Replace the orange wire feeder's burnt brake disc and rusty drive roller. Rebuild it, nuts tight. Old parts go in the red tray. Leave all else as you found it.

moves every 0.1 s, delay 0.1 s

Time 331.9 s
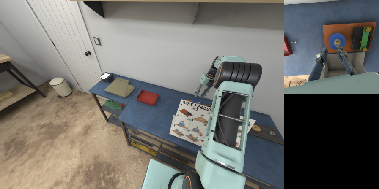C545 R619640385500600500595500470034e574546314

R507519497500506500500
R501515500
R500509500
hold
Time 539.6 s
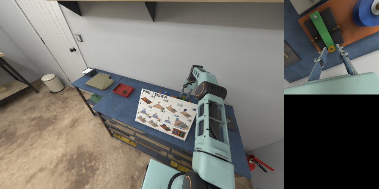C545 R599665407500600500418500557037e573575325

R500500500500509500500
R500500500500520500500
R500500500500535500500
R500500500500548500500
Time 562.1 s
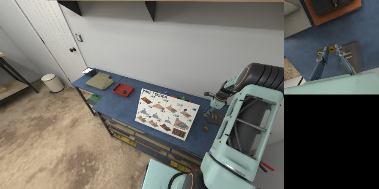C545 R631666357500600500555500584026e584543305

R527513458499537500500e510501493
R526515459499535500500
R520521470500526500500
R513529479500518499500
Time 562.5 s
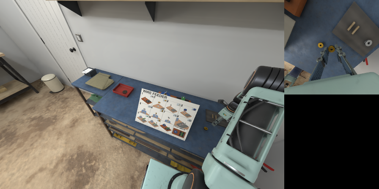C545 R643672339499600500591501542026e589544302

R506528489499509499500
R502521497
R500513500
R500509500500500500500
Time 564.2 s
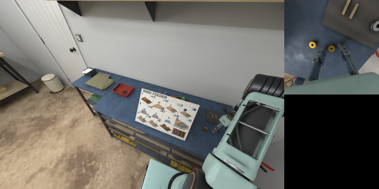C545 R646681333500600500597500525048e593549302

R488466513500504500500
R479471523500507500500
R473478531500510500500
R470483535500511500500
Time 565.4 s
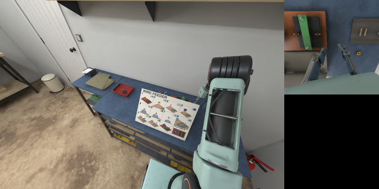C545 R612655372500600500598500483048e564541314

R469485535500511500500
R468485535500511500500
R470493533500511500500
R476508527500509500500
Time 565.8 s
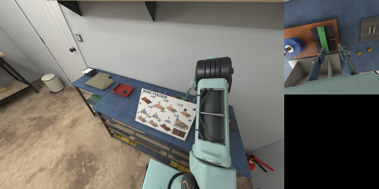C545 R598649387500600499594500466048e556544318

R485519517501505500500
R494521508501502501500
R499516502
R501511500
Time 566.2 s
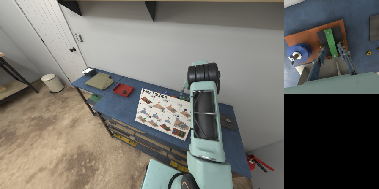C545 R592657393500600499591500459048e553553323

R500506500
hold
R500501499
hold
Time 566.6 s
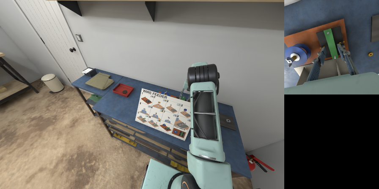C545 R593658394500600500591500459048e554553324

R500500500
hold
hold
R500506500
R500511500
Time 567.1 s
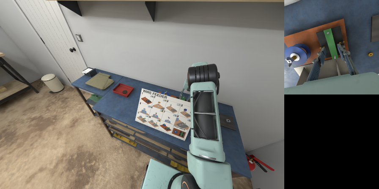C545 R593659394500600500591500459048e554553324

R500516500
R500518499
R500515500
R500509500
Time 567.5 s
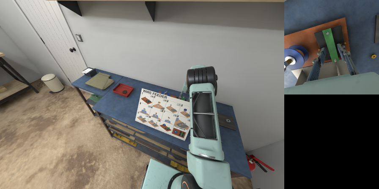C545 R593666393500600500591500459048e554556325

R500504500
hold
hold
hold
R500500500500500500460
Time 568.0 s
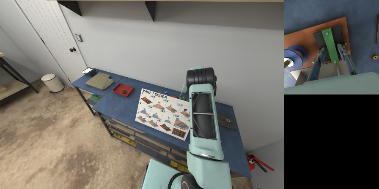C545 R593667393500600500591500459048e555557325

R500500500500500500460
R500500500500500500460
R500500500500500500461
hold
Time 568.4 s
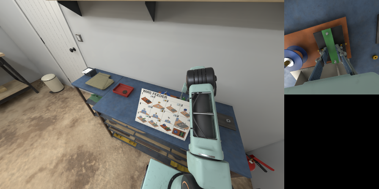C545 R593667393500600500591500459031e555557325

hold
hold
hold
R500493500e495497499
R500485500
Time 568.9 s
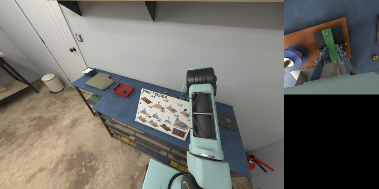C545 R593667393500600500591500459031e555557325

R500476500
R502472498
R511473492
R520481483
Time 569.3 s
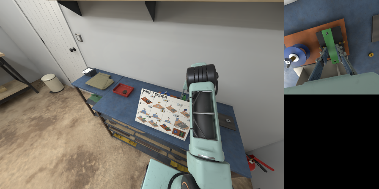C545 R593657393500600500591500460031e553551322

R530497476500500500500
R535511471
R538518469
R537517470
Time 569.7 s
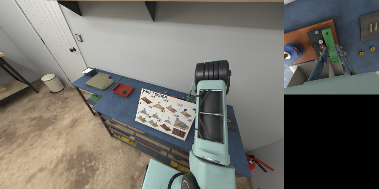C545 R607657382500600500591500460031e561547319

R536519470
R533522473
R524528480e515513502
R514533488
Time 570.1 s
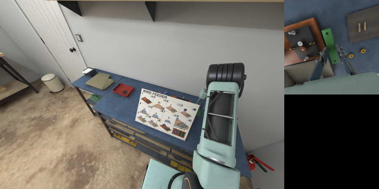C545 R620665371500600500591500460031e568548317

R506535495
R502533499
R500527500
R500520500
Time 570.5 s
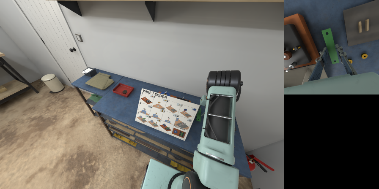C545 R624681367500600500591500460031e573559320

R500513500
R500507500
R500503500
R500501500
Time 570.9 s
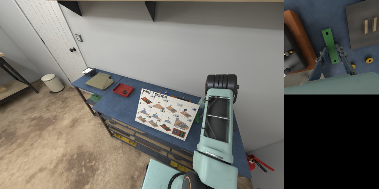C545 R624686367500600500592500460031e574561321

hold
hold
R500501500500500500514
hold
hold
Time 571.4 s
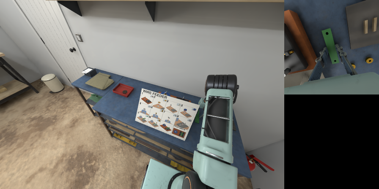C545 R624686367500600500592500460034e574561321

hold
hold
hold
R500496500
R500489500
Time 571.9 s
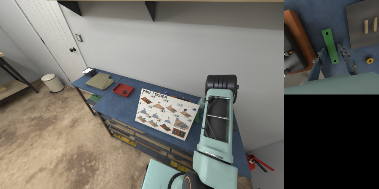C545 R624686367500600500592500460045e574561321

R498478501
R495466504501500499500
R486461509
R474464517501500500500
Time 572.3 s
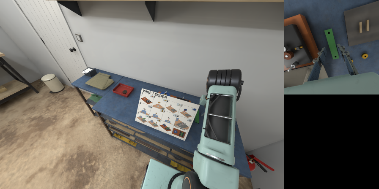C545 R621672370501600501592500460045e569552319

R466470522502500499500
R463473525502500499500
R462475525502500499500e471488501
R460475527502500499500e470490500
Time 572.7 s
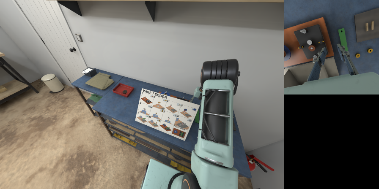C545 R605660380502600505591500460045e557544318

R462483525502500499500e475494501
R467496522502500499500e481501504
R477510515e488507506
R488519508e496511507
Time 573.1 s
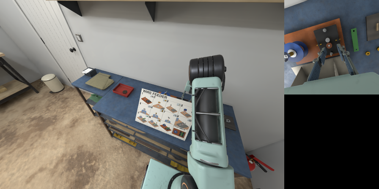C545 R591657389504600507591499460045e549544319

R498519502501500501500e501509505
R501512500e503505503
R501507500
R500503500
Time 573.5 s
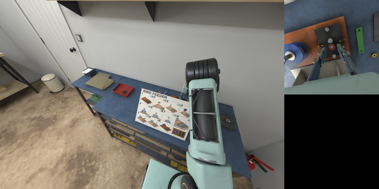C545 R591663390503600507591500459045e549547321

hold
hold
hold
hold
R500505500500500500496
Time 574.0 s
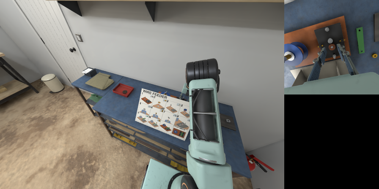C545 R591664389503600508591500460045e549547321

R500510499
R500514499
R500515500
R500512500
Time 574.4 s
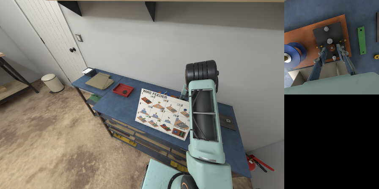C545 R591668389503600508591500460041e550549322

R500507500
R500503500
hold
hold
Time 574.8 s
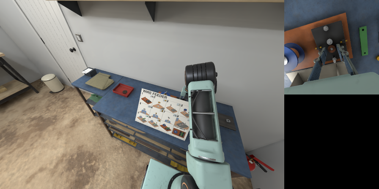C545 R591671389503600508591500460041e550551323

hold
R500500500500500499460
hold
R500500500
hold
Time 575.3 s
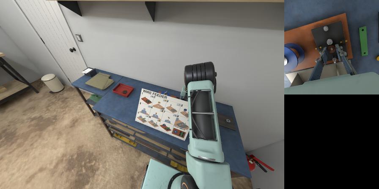C545 R591671389504600508591499460030e550551323

hold
hold
hold
hold
R500494500
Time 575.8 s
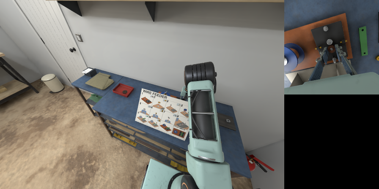C545 R591671389504600508591499460029e550551323

R500486500
R500476500
R500470500
R499468499
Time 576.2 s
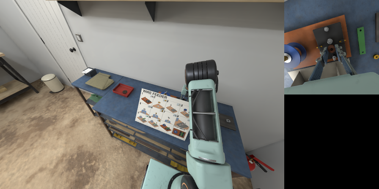C545 R591665389504600508591499460029e549547321

R498468500500499501500
R490469504499497500500
R480472509499494500500
R467483515499490500500
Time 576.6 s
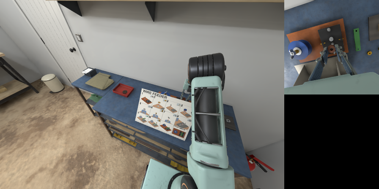C545 R589651390503600508592500462029e547541317

R457492520500486500500
R453499521500486500500
R452499521500486500500e481509506
R454498521500485500500e482510506
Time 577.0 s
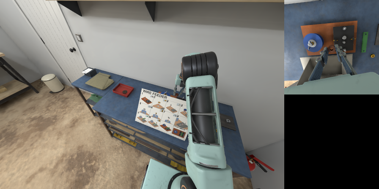C545 R569646399502600507598499482029e539542318

R453499520500485501500e485511506
R453499521500486501500
R454499520500486500500
R454498520501486500500
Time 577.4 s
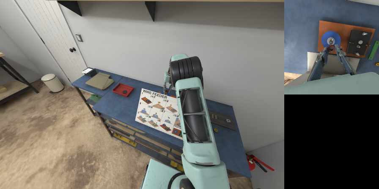C545 R551646407500600507600500501029e534546321

R453499521501485501500
R453500521501485501500
R456503520501486500500
R465513516501489500500
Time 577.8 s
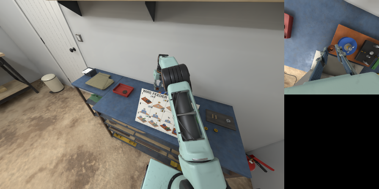C545 R528645417498600507596500526029e527559326

R476525511501493501500
R489532506501497501500
R497533502
R500534500
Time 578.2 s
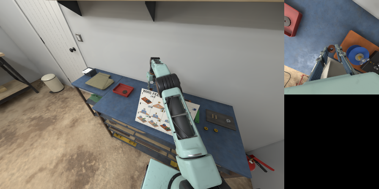C545 R519655421498600508594500535029e526568329

R500533500500500500500
R500529500
R500522500
R501513501
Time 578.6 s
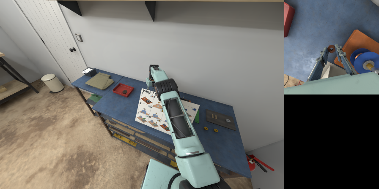C545 R519670420497600507594500535029e526577331

R501508500
R500503500
hold
hold
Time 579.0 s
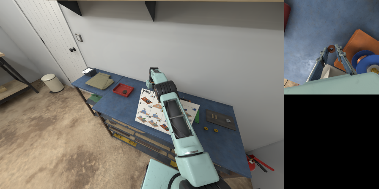C545 R519673421497600508594500535029e526578331

R500500500
hold
B500502500
B500505500
B500508500
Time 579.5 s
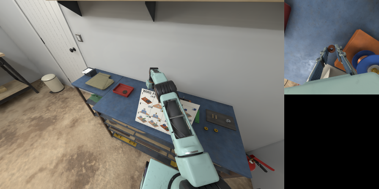C545 R519673421497600508594500535029e526578331

B501512500
B501516500
B501519500
B500521500
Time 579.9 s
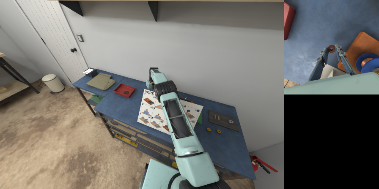C545 R519673421497600508594500535029e526578331

B500524500
B501527500
B502530500
B501532500
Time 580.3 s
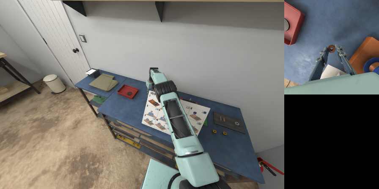C545 R519673421497600508594500535029e527578331

B501534500
B501535500
B501537500
B501538500
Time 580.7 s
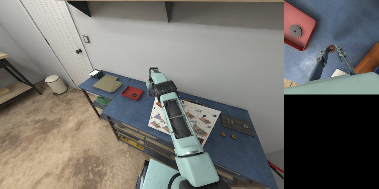C545 R519673421497600508594500535029e527578330

B502538500
B502539500
B501538500
B501537500
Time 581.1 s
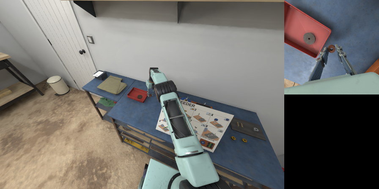C545 R519673420498600508594500535029e526578331

B501537500
B501537500
B501535500
B501534500
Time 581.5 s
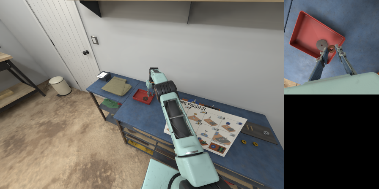C545 R519673420498600508594500535029e528578330

B501532500
B501530500
B501527500
B501524500
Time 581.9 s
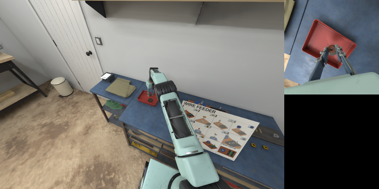C545 R519673421498600508594500535029e526578331

B501521500
B501519500
B501515500
B500512500
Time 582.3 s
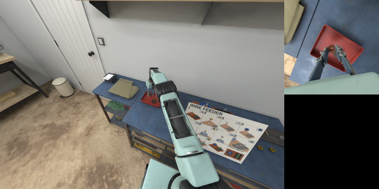C545 R519673421498600508594500535029e526578331

B500508500
B500505500
hold
hold
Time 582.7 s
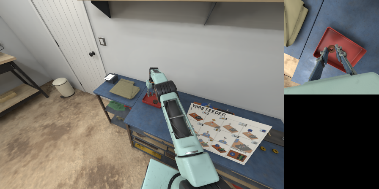C545 R519673421498600508594500535029e526578331

R504503500
R507507500
R506515500
R503521500
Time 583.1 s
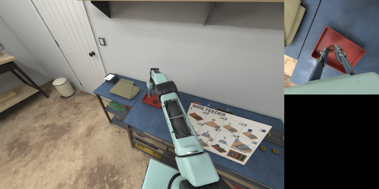C545 R521676421497600508594500535029e526579332

R501521501
R500515501
R500509500
R500506500
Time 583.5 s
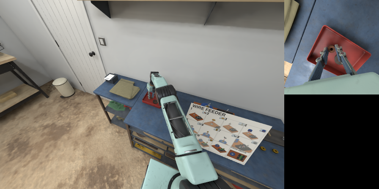C545 R521684421498600508594500535029e527585332

hold
hold
R500501500500500500515
hold
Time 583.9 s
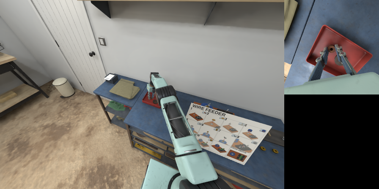C545 R521684421497600508594500535029e527586332

hold
hold
R500498500
R500493500
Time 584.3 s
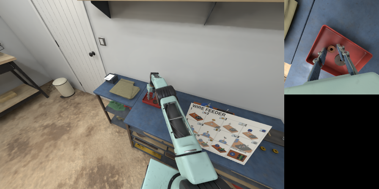C545 R521685421497600508594500535044e527586332

R500485500
R500472500
R501461499
R506457496500502500500
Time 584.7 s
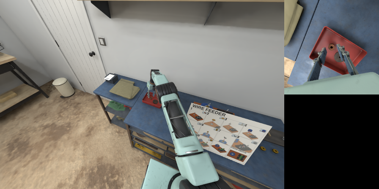C545 R522673421497600508594500535044e527577331

R515459493499504500500
R529470488499506500500
R541483482499509500500
R548490479499511500500
